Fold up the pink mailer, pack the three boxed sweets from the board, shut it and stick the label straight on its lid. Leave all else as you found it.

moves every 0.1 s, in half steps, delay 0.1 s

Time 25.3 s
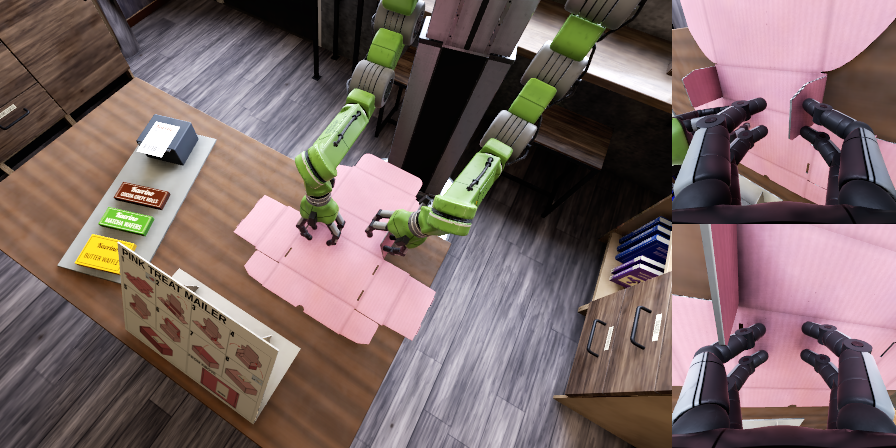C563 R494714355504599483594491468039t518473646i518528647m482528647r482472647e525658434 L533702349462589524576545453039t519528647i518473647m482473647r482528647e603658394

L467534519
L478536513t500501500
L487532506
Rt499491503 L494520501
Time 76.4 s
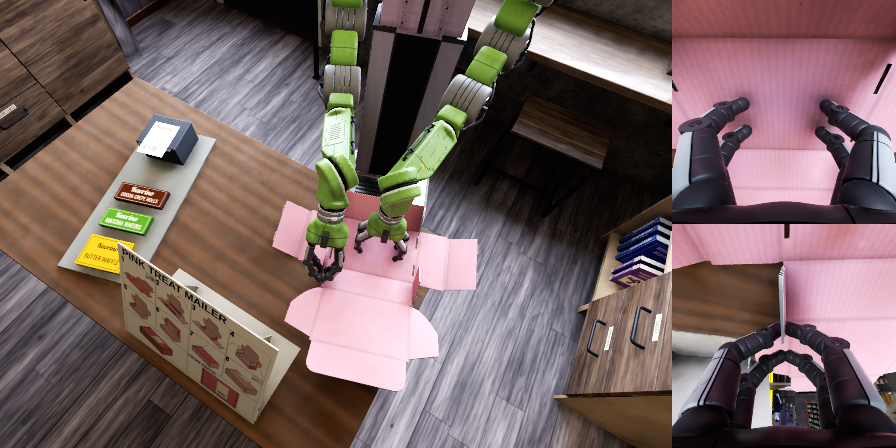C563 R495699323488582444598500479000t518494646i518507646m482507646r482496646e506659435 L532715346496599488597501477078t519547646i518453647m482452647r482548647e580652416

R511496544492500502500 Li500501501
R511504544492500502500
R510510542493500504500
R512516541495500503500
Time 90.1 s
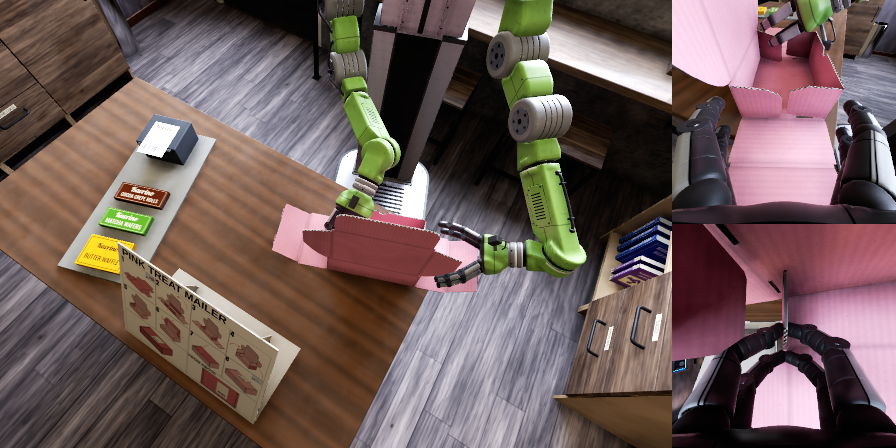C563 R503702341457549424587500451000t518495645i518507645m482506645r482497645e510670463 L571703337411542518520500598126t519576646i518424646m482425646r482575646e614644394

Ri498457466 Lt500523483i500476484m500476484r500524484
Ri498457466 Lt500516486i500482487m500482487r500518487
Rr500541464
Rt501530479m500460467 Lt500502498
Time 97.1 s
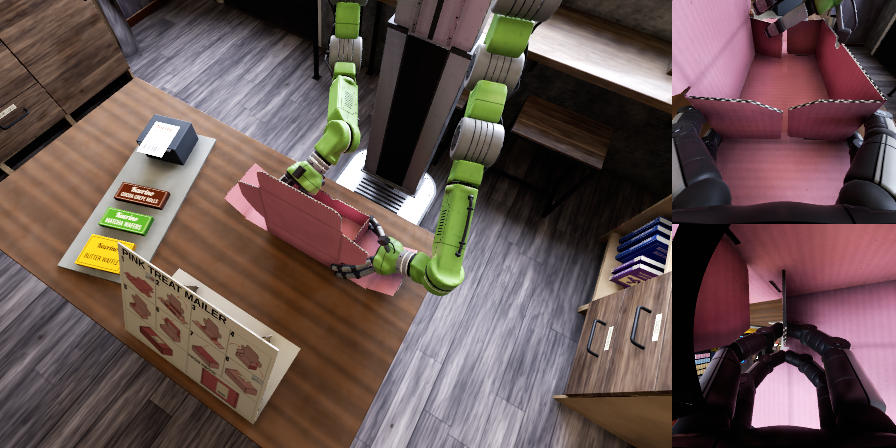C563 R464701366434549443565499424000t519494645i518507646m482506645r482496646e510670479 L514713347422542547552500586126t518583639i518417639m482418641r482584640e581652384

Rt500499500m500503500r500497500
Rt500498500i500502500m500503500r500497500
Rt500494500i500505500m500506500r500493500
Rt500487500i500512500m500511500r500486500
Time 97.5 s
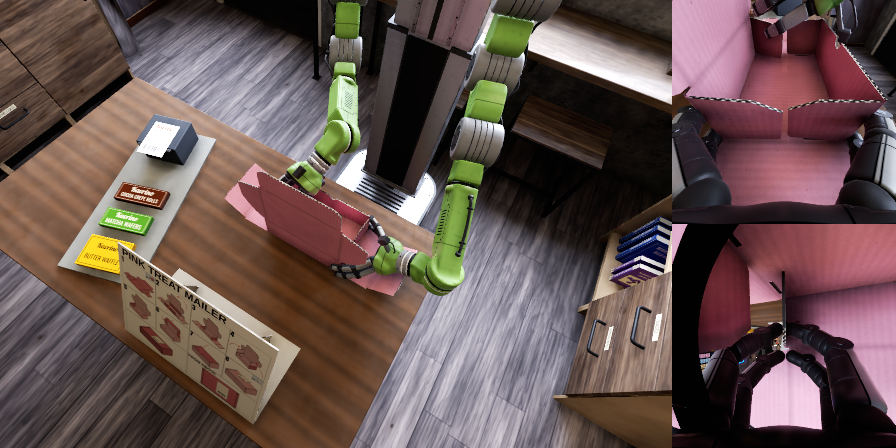C563 R464702366434549443565500424002t519492646i518510646m482510645r482493646e510670479 L514713347422542547552500586126t518583639i518417639m482418641r482584640e581652384

Rt500487501i500512501m500512501r500486501
hold
hold
Rr500498500
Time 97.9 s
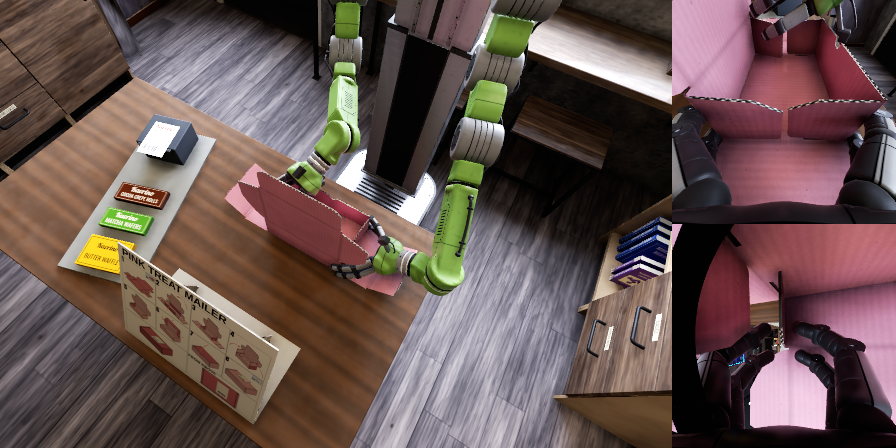C563 R464702366434549443565499424028t519478647i518522647m482522646r482479646e510670479 L514713347422542547552500586126t518583639i518417639m482418641r482584640e581652384

Li500516507m500529509r500466510
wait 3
R501492502t500497500i500503500m500503500r500497500
R501456502t500492500i500508500m500508500r500492500
R498422505500506496500t500487500i500513500m500513500r500487500
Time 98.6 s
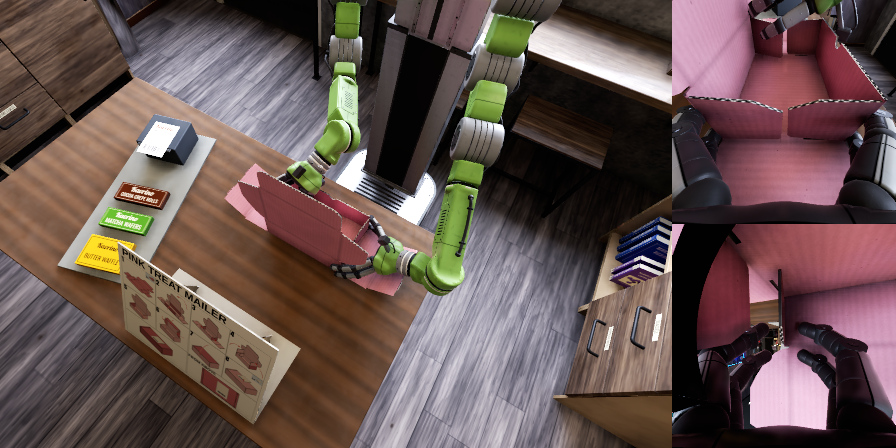C563 R465701366434549443565499424033t519475647i518524647m482525646r482475647e510670479 L514713347422542547552500586126t518583639i518416639m482418641r482584640e581652384

R487430520499530471500t500484500i500517500m500516500r500484500
R474460533499558445500t500483500i500518500m500518500r500482500
R468476538498574429500t500485500i500516500m500516500r500484500
R464480540499578427500m500512500 Lt500489505i500515507m500531509
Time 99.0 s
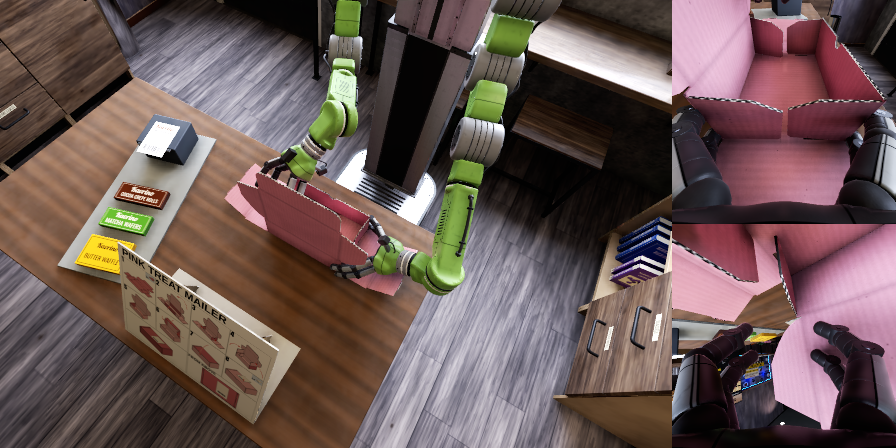C563 R461689371436566460541485410073t519455647i518544647m482543647r482456647e509666473 L514713347422542547552500586126t518583639i518416639m482418641r482584640e581652384

R461480542501578426500m500509500
R457482544501578426500m500507500
R454484543501578426500r500499500
R452486542501580426500
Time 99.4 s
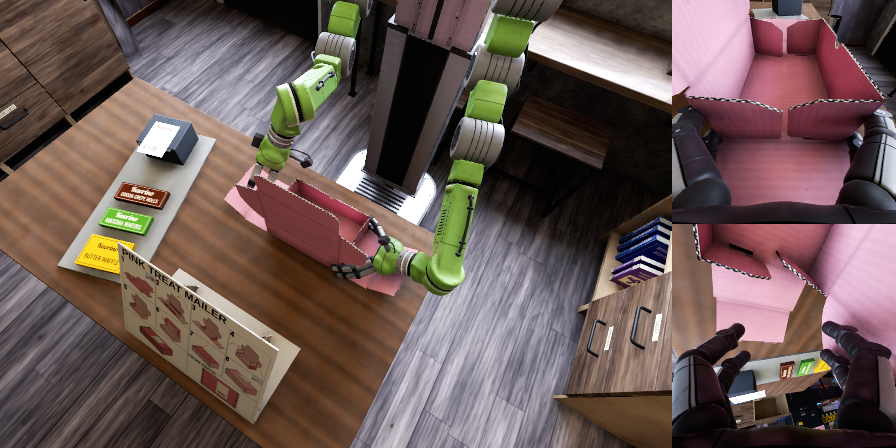C563 R454687380464593488478479405086t519449647i518551647m482554647r482449647e502655458 L514713347422542547551500586126t518583639i518416639m482418641r482584640e581652384

R448490539498582429500m500501500
R445494539494584434500m500497500
R444498535493586437500
R443502529492586439500m500497500
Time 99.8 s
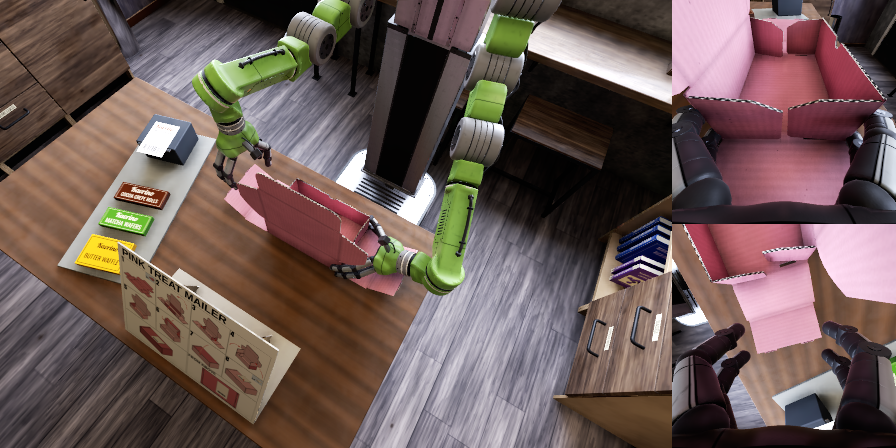C563 R445686387509599493424502436086t519449647i518551647m482554647r482449647e487640452 L514713347422542547551500586126t518583639i518416639m482418641r482584640e581652384

R443508524492584439500
R445516519492584439500e428492516
R450526512492584439500 Lr500465510
R460538505493584441500
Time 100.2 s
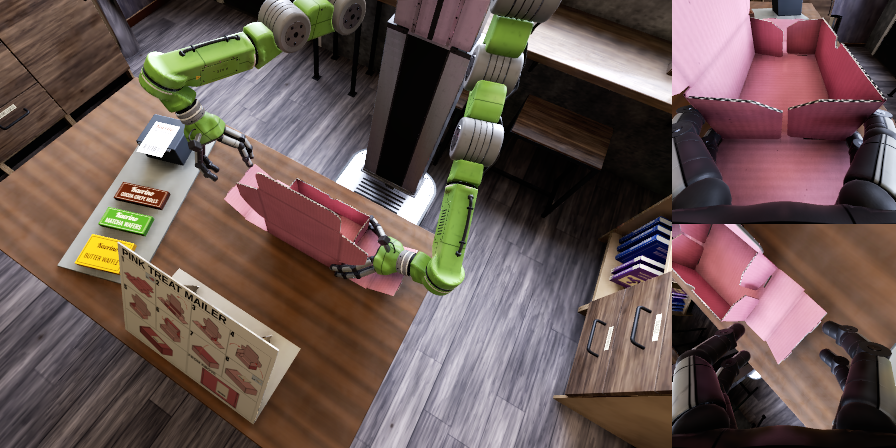C563 R434688391542587473409540489086t519449647i518551647m482552647r482449647e471632454 L514713347422542547551500586126t518583639i518416639m482418641r482584640e581652385

R473546496491586442500
R487550488491580446500
R496536493494552465500
R501514497
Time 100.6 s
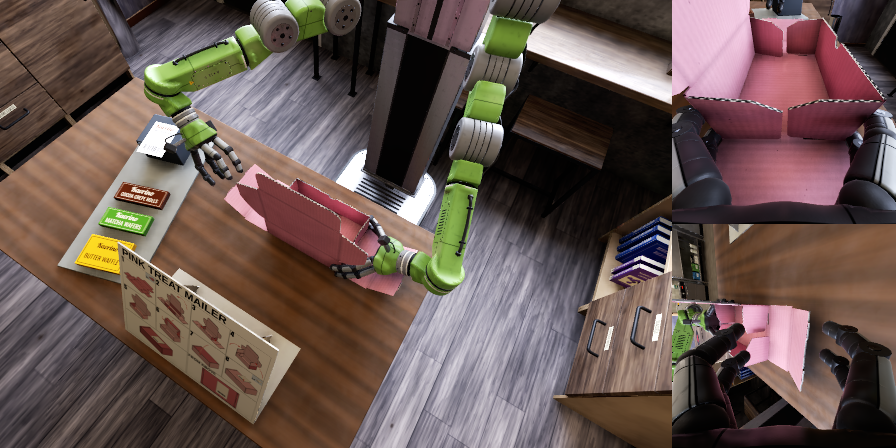C563 R429696389549565442440573532086t519449647i518551647m482552647r482449647e464637460 L514713347422542547551500586126t518583639i518416639m482417641r482584640e581653385

hold
hold
R504500500500500500500
R503500501
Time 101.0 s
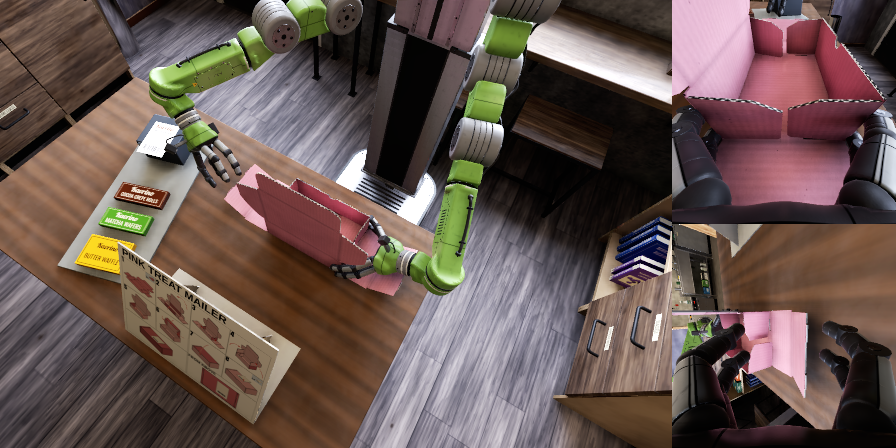C563 R428697388548564440442575533086t519449647i518551647m482552647r482449647e465638461 L514713347422542547551500586126t518583639i518416639m482417641r482584640e581653385

R504510498499500498500 Le496486491
R504526494498498496500 Lt500490504m500532509r500464510
R506536490496498493500
R505540488496500493500
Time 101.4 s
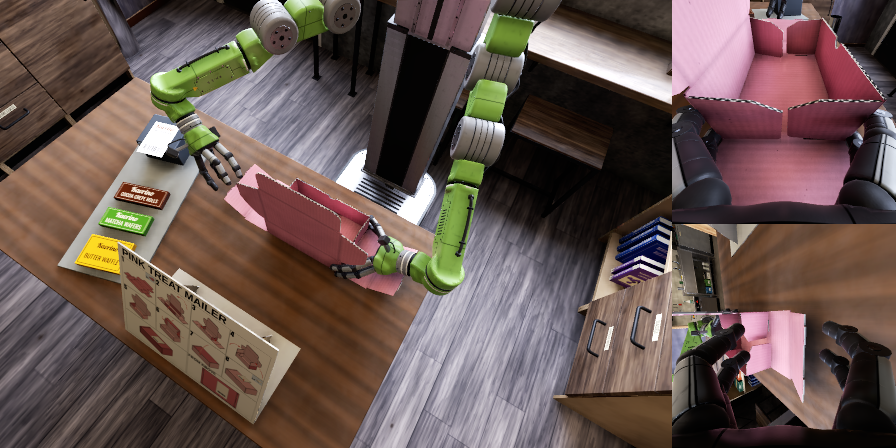C563 R429700387550562439444576532086t519449647i518551647m482552647r482449647e464638461 L514713347422542547551500586126t518583639i518416639m482418641r482584640e581651384

R516532483496500493500
R538516474497500495500
R556502470498500496500
R560494468496500497500
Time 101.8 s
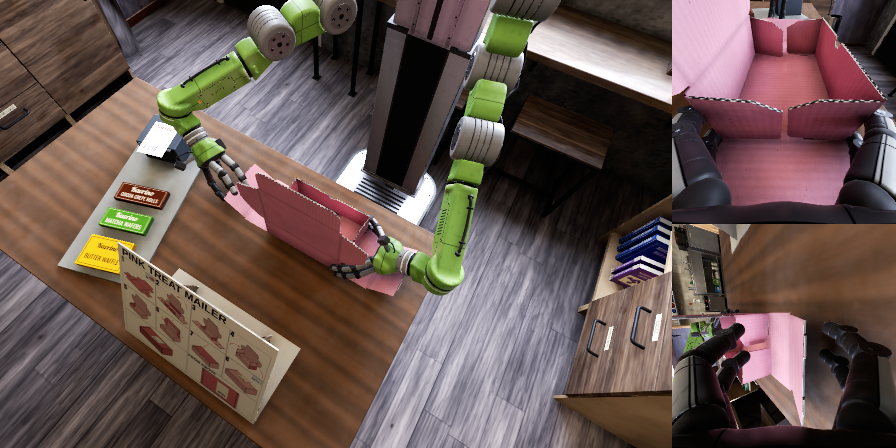C563 R434706383553558438448580531086t519449647i518551647m482552647r482449647e462641458 L513713347422542547551500586126t518583639i518416639m482418641r482584640e581651384

R553492471496500497500
R544490476497500495500
R535482480497502495500t500498500i500502500m500501500r500498500
R527472482498504492500
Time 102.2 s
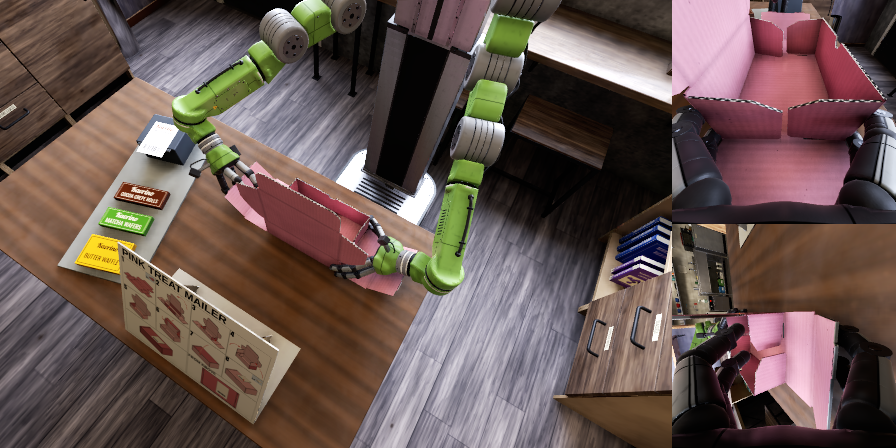C563 R444704377554556437450582529087t519449647i518552647m482553647r482449647e470643458 L514713347422542547552500586126t518583639i518416639m482417641r482584640e581651384

R524462481503506487500t500496500i500504500m500502501r500496500
R524458477510510479500m500500501
R527454473510512479500m500497501
R531452473504508485500m500493501
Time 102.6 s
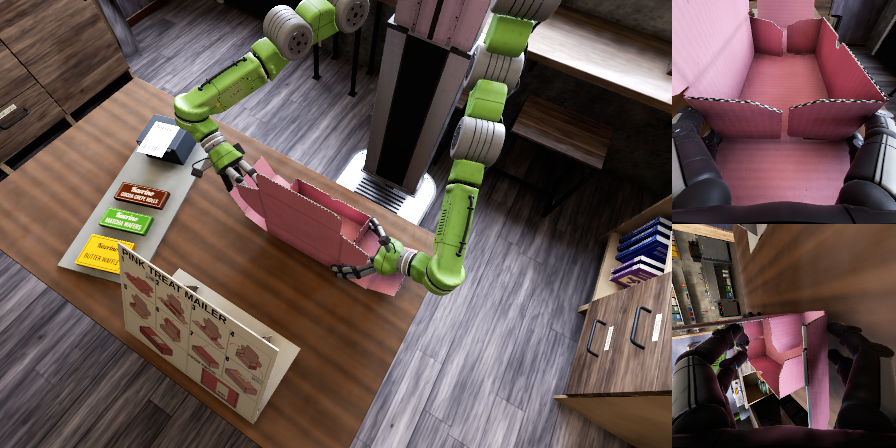C563 R449696373556553437460584536095t518445647i518556647m482561646r482445647e472640457 L514713347422542546551500586126t518584639i518415639m482417641r482584640e581651384

R536448478500504491500i500499500m500492501 Lt500491504m500533509
R538444479498500496500t500503499i500496500m500494501r500504500
R541442479495502503500t500511500i500485501m500484502r500515501
R546444481488508508500t500515500i500479501m500477502r500521500
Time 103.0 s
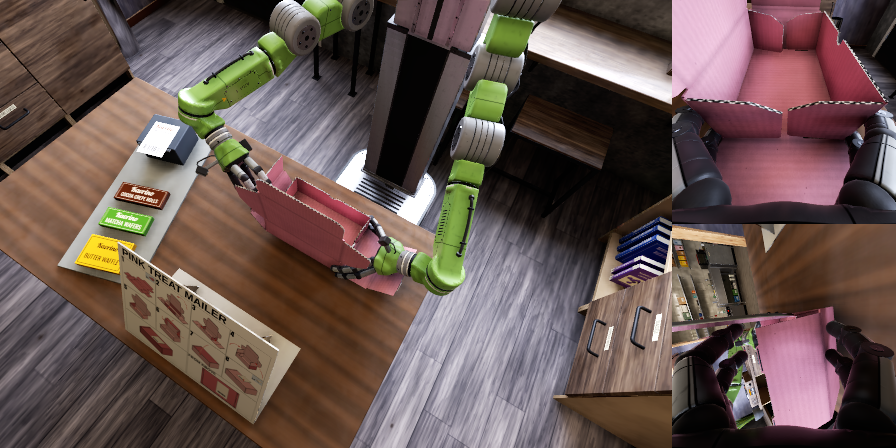C563 R456686367556551435464586537090t518448647i518554647m482559646r482447647e477637457 L514713347421541546551500586126t518583639i518415639m482417641r482583641e581651384

R541458488488510508500t500507500i500489500m500486501r500511500
R524480495t500501500i500496499m500491499
R506496499i500499499m500495499r500500499
hold
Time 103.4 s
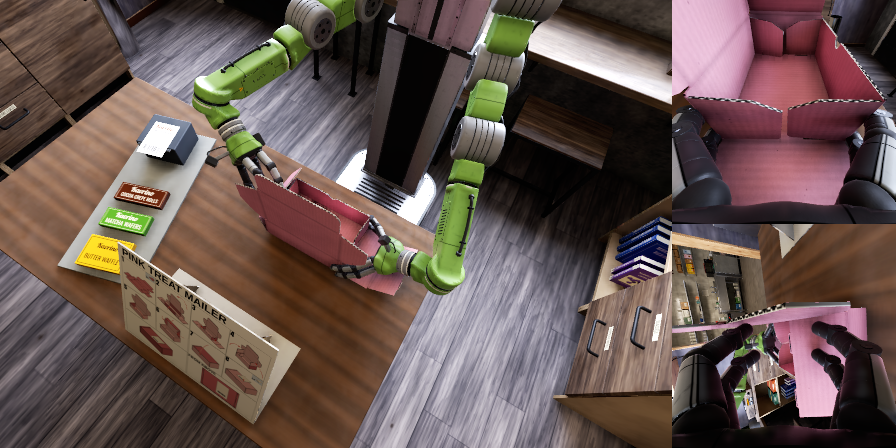C563 R463679365551550430462586534065t518458647i518539647m482541647r482462647e486636462 L514713347422542547551500586126t519583639i518415639m482417641r482584640e581651384

Rt500497500i500503500m500502500r500496500
Rt500495500i500506500m500506500r500493500
R501498502498500501500t500494500i500508500m500508500r500492500
R502498504t500495500i500507500m500508500r500493500 Lm500534510r500463510
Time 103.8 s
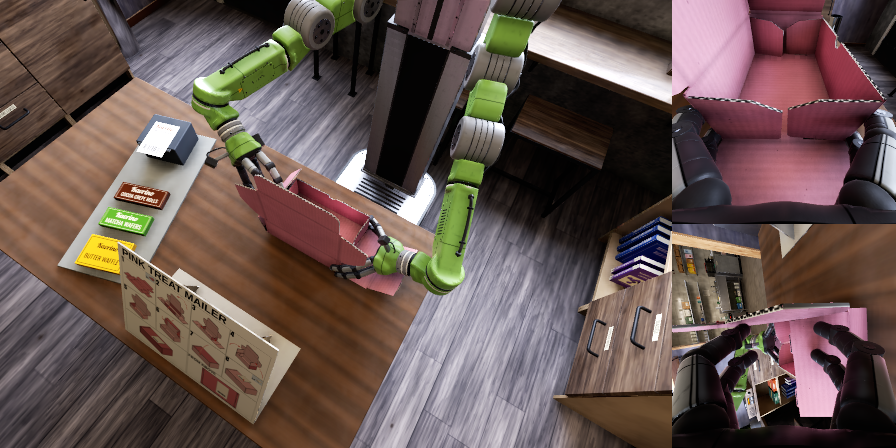C563 R462679365551550430462586534072t518454647i518542647m482542647r482457647e485636462 L514713347422542546551500586126t519583639i518415639m482417641r482584640e581651384

Rt500496500i500506500r500494500
Ri500504500m500505500
Rt500498500i500503500m500504500r500497500
Ri500502500m500504500
R507500501498500501500i500502500r500498500
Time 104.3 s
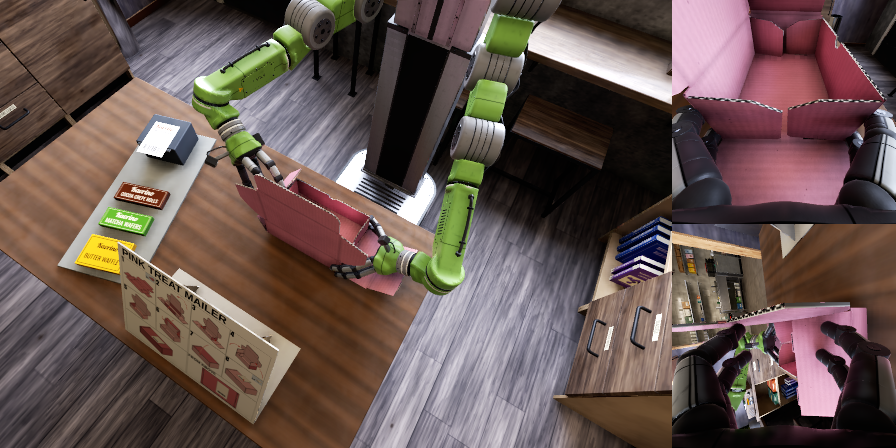C563 R462679365551549429462586533084t518449647i518549647m482548647r482451647e486636462 L514713347422542546551500586126t519583639i518415639m482417641r482583640e581651384

R527498496490504512500i500501500r500499500e532524520 Le498498496
R547500487481508521500t500504500i500498500m500498500r500503500
R553510485480512514500t500507500i500493500m500492500r500508500
R544522485484512504500t500516499i500479499m500478499r500521499
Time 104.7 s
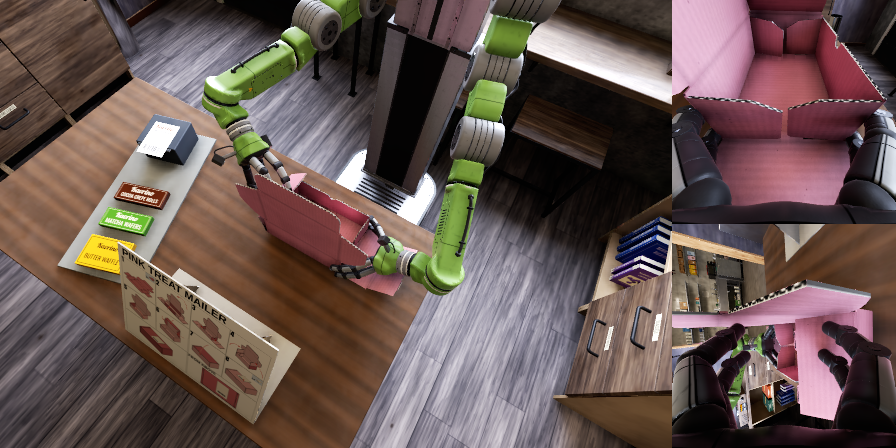C563 R467679364545549425456585529085t518449647i518550647m482550647r482450647e492640466 L514713347422542546551500586126t519583639i518415639m482417641r482583640e581651384

R526532489488510495500t500527496i500463493m500463493r500537493
R507532496489506492500t500530493i500460488m500461488r500540488 Lt500492504m500535510
R480514514489504487500t500495501i500508501m500512502r500491501
R454496530490502485500t500491503i500516505m500522506r500484505
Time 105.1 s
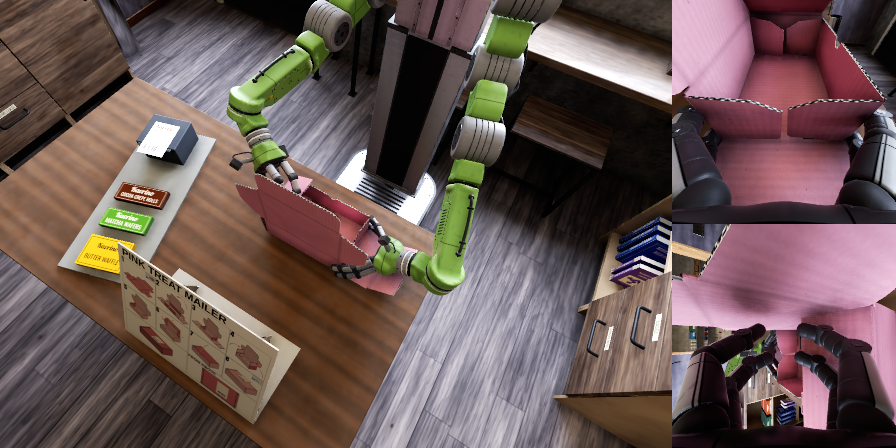C563 R473684361540541418458588524021t518478643i518515641m482514641r482485641e497644470 L514713347422542547551500586126t519583639i518415639m482417641r482584640e581651384

R443500538491500487500t500485504i500523506m500533507r500477506
R445516534t500499500i500505501m500518502r500495501
R466538521503500505500t500495500i500506500m500517500r500494500
R487550509511500517500t500498500i500502500m500513500r500497500
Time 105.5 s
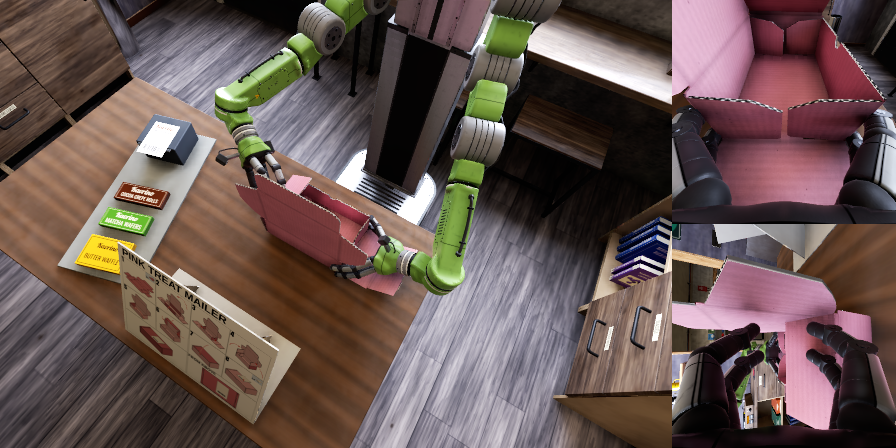C563 R462685368543533416466592519052t518466647i518534647m482537647r482467646e492646470 L514713347422542547551500586126t519584639i518416639m482417641r482584640e581651384

R505546502518500527500i500502500
R516536496523500533500m500522502
R521530492524500535500m500526502
R514510488521502537500t500501500i500499500m500501499r500501500
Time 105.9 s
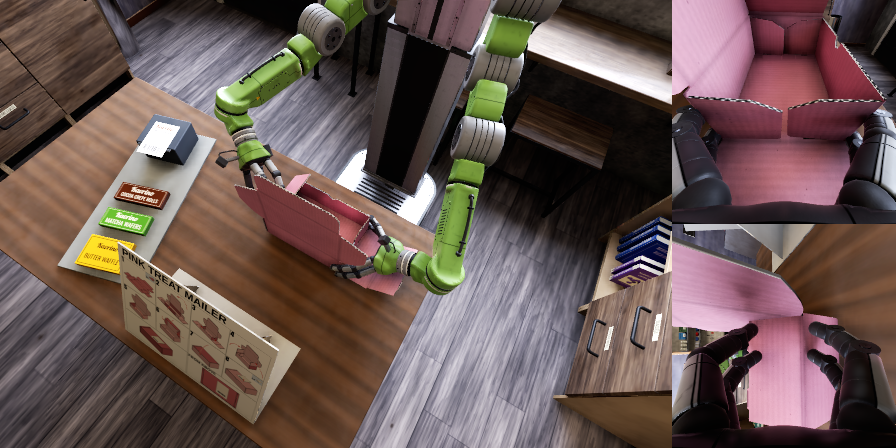C563 R461694369536549421452583528056t518464647i518536646m482543647r482464646e493646470 L514713347422542547551500586126t519584639i518416639m482417641r482584640e581651384

R515512495521502537500m500491499 Lm500536510r500462510
R513512496521502537500m500489500
R513512496521502537500t500502500i500498500m500499500
R514512493519502538500t500506499i500492499m500496500r500508499
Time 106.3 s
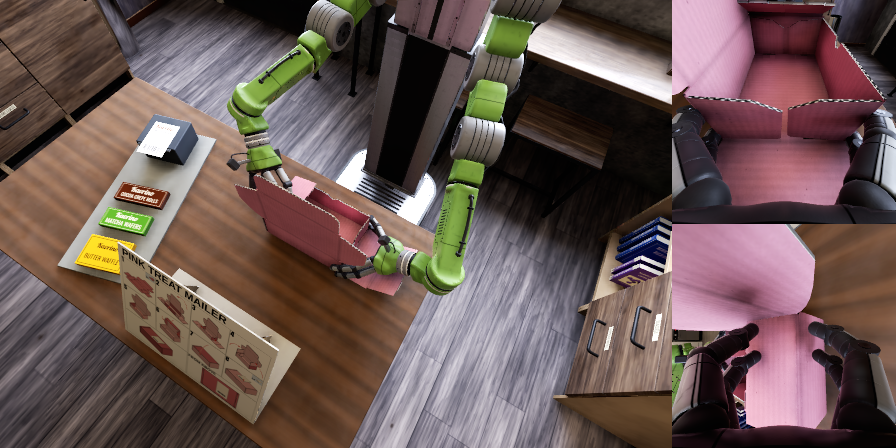C563 R463697367520567429433563540054t518465647i518535646m482541647r482463646e499644471 L514713347422542547552500586126t519584639i518415639m482417641r482584640e581651384

R513512494515502535500t500510498i500486498m500490499r500515498
R512512496514502533500t500498500i500502500m500494500r500501501
R508510498514504533500t500495501
R508512498510504533500t500499501i500501501r500499501
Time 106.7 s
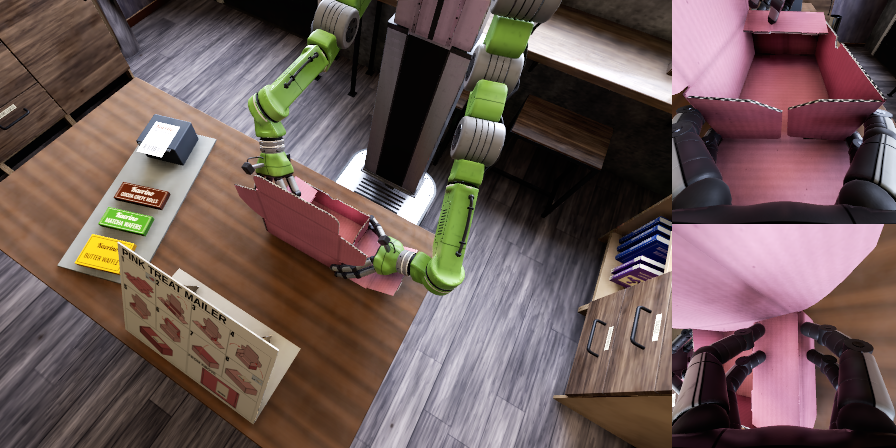C563 R465699366501578437421539547039t518471646i518527646m482535646r482469646e502643472 L514713347422542547552500586126t519584639i518415639m482417641r482584640e581651384

R506518499497506535500t500507499i500490499m500493499r500508499
R504526503489506537500t500509499i500487498m500491499r500512498
R502528504494504532500m500492499
R500530504504502525500i500492498m500494499r500509498
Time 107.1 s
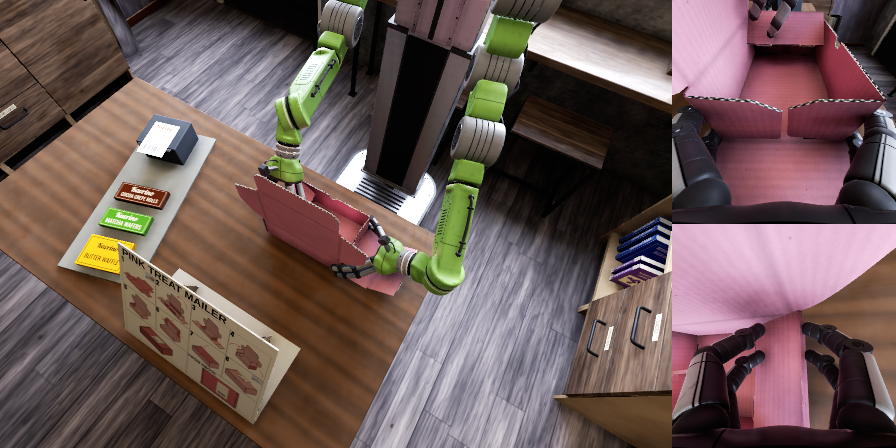C563 R466702365480575437415519550037t518474646i518527646m482532646r482469646e506646476 L514713347422542547551500586126t519584639i518415639m482417641r482584640e581651384

R499528503511500521500t500502499i500491498m500494498r500508498
R499526503512500519500t500503499i500491498m500494499r500507499
R499524503t500503499i500490498m500494499r500507499
R496522506t500503499i500489497m500494499r500507499 Lt500492503i500516507m500537510
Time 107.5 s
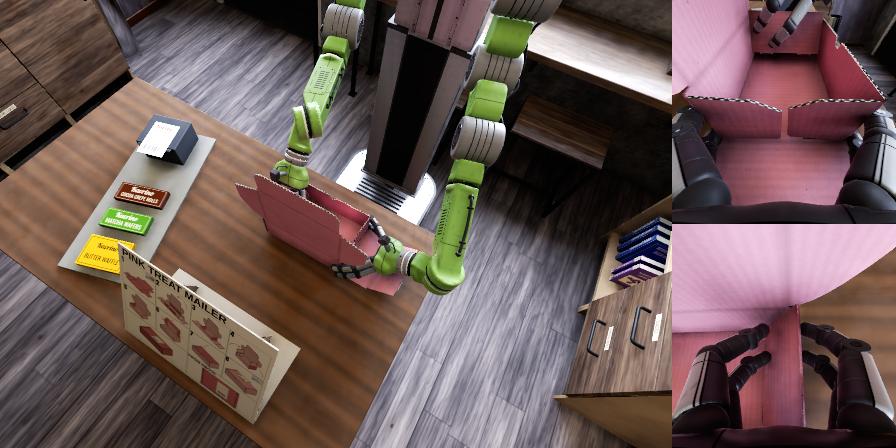C563 R465707366467573441414502551030t518477645i518524645m482525645r482477644e507648476 L514713347422542547551500586126t519584639i518415639m482417641r482584640e581651384

R496516504501500502500t500503499i500488497m500494499r500507499
R496510502497500504500t500503499i500489497m500494498r500507498
R496508502495500503500t500503499i500489497m500494498r500508498
R496508500495500503500t500503499i500488496m500493498r500509497
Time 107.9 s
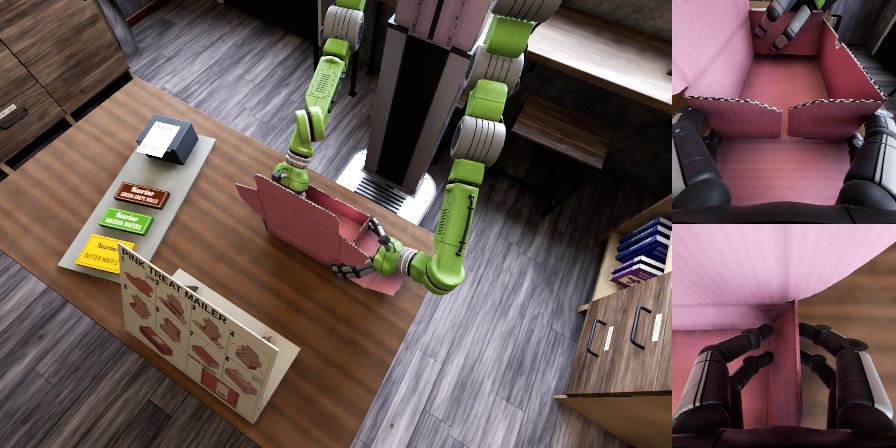C563 R464708366464572441414500551023t518481644i518520644m482521644r482480644e507649476 L514713347422542546551500586126t519584639i518415639m482417641r482584640e581651384

Rt500503499i500487496m500493498r500510497
Rt500503499i500486495m500492498r500512497
Rt500503499i500485494m500491497r500513496
Rt500503499i500485494m500490497r500514496
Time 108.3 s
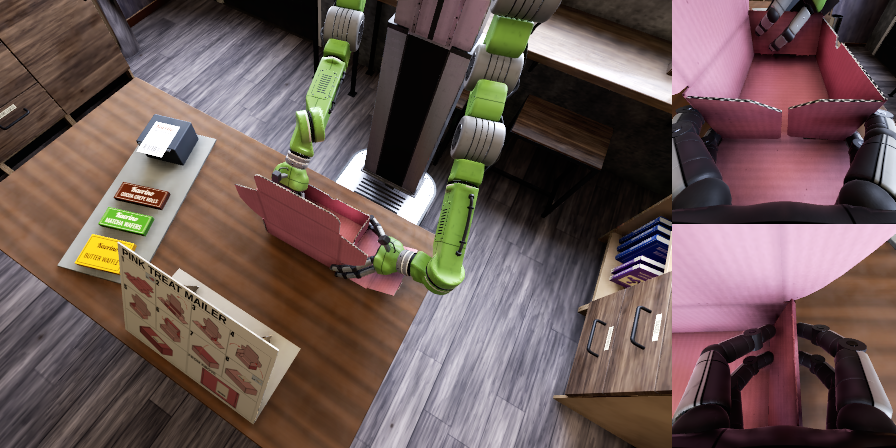C563 R463709366464570439414500551017t518485643i518518644m482519643r482480643e507650477 L514713347422542546551500586126t519584639i518415639m482417641r482584640e581651384

Ri500484493m500490496r500515495
Rt500502499i500483493m500489496r500516494
Rt500503499i500482493m500488496r500517494
Rt500503499i500481492m500487495r500519493
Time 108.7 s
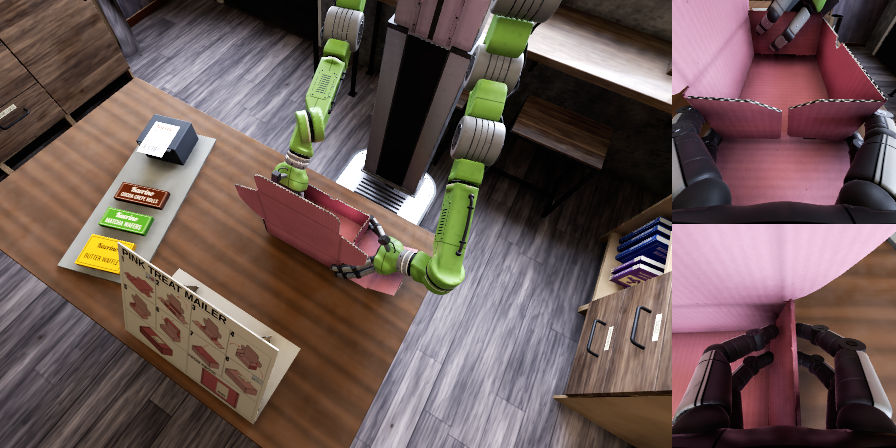C563 R463709366464570439414500551014t518487642i518517643m482518643r482480643e507650477 L514713347422542546551500586126t519584639i518415639m482417641r482584640e581651384

Rt500503499i500480492m500486495r500520493
Rt500503498i500479491m500485494r500521492
Rt500504498i500478490m500484493r500522491
Rt500505498i500477490m500483493r500523491
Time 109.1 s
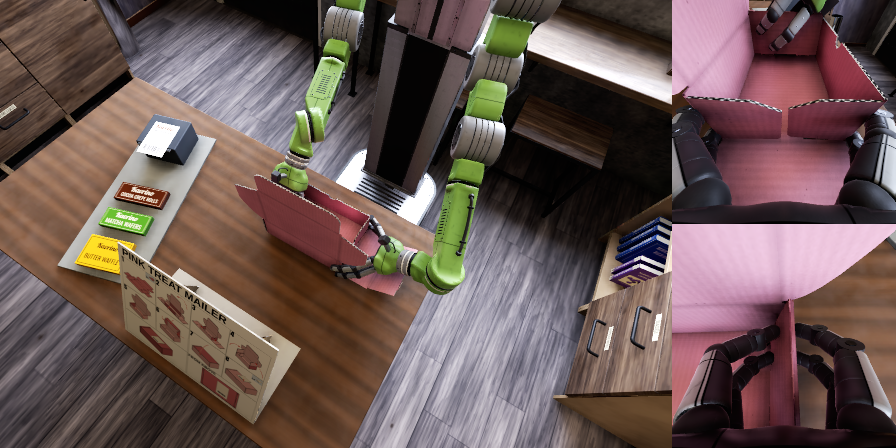C563 R463709366464570439414500551011t518489641i518516643m482517643r482481643e507650477 L514713347422542546551500586126t519584639i518415639m482417641r482584640e581651384

Rt500505498i500477489m500482493r500524490
Rt500506497i500476488m500481492r500525489
Ri500475487m500480491
Rt500507497i500474487m500479491r500526488
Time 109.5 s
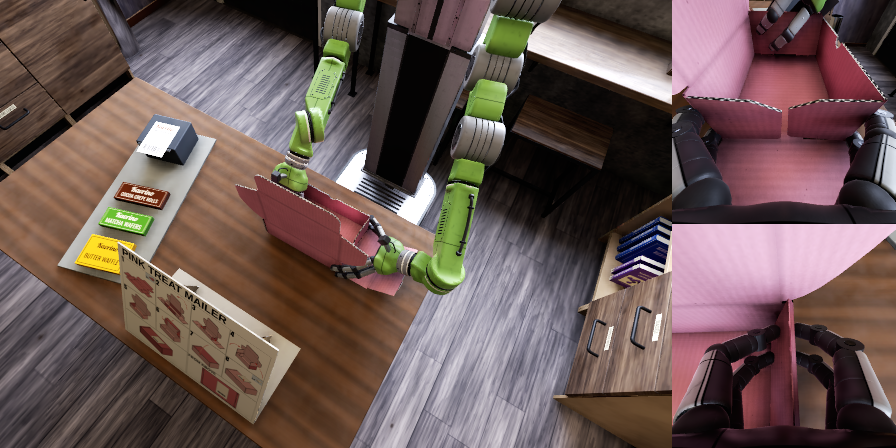C563 R463709366463570439414500551010t518490641i518516643m482516642r482481643e507650477 L514713347422542546551500586126t519584639i518415639m482417641r482584640e581651384

Rt500508496i500473486m500478490r500527487
Ri500472485m500478489r500528486
Rt500509495i500471484m500477488r500529485
Rt500510495m500476488r500530485
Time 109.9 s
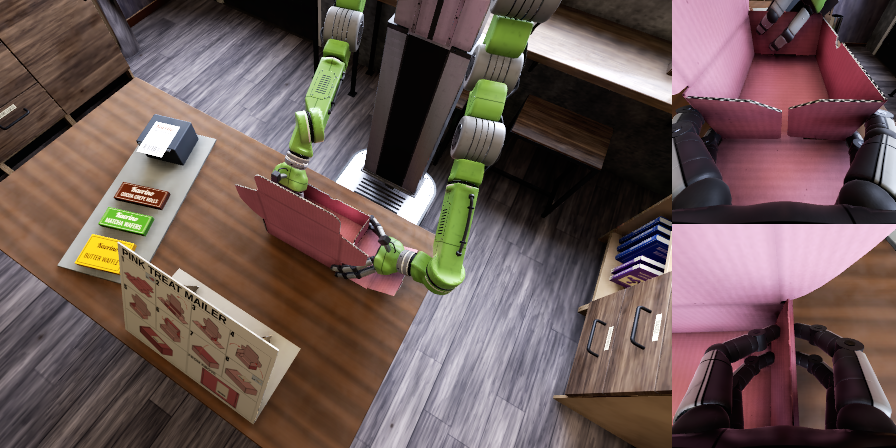C563 R463709366463570439414500551009t518490641i518515643m482516642r482482643e507650477 L514713347422542546551500586126t519584639i518415639m482417641r482584640e581651384

Ri500470483m500475488r500531484
Rt500511494i500469482m500474487r500532483
Rt500512493i500468481m500473486r500533482
Rt500513493i500467480m500472485r500533481
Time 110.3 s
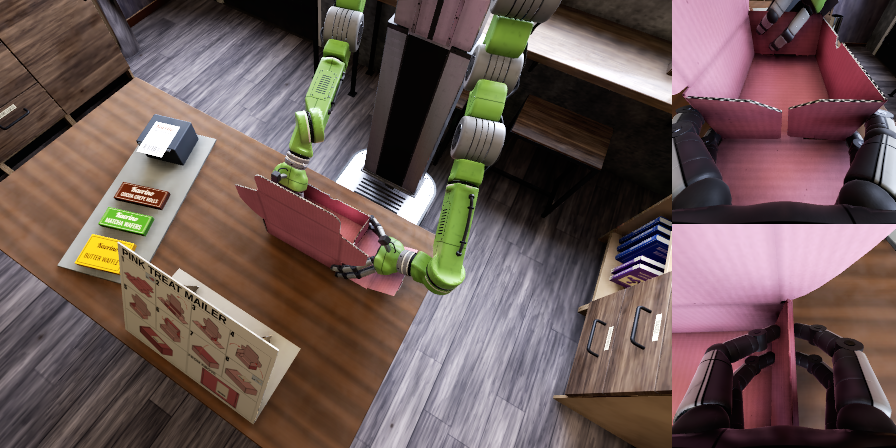C563 R463709366463570439414500551008t518490641i518515643m482515642r482482643e507650477 L514713347422542546551500586126t519584639i518415639m482417641r482584640e581651384

Ri500466479m500472484r500534480
hold
hold
Rm500472485
